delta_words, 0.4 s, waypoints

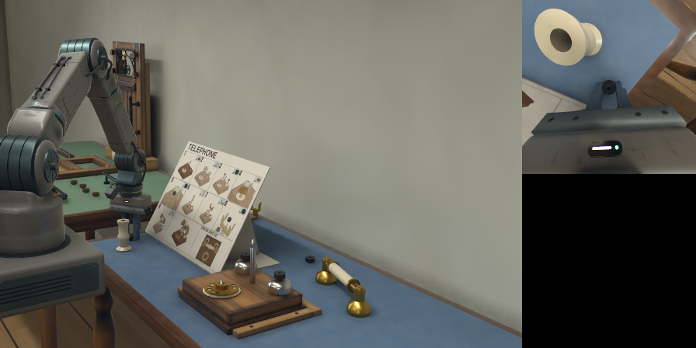R -361 590 1728, -1 100 -1, -94 0 35, 23. Base. Camera 606, 0 23 97, 100 -2 0

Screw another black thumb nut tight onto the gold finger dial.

R right 6 up 61 near 7 ccw 8 close 23 B500500500
